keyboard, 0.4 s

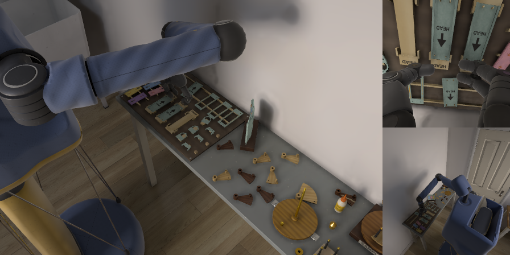R -123 1185 1222, 1 100 0, -70 1 71, 46, tips 0 -35 159, 15 34 160, -15 34 160. Base. Camera 2033, -4 75 66, 100 5 0

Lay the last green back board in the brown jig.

> d44 f2 w61 q3 x1
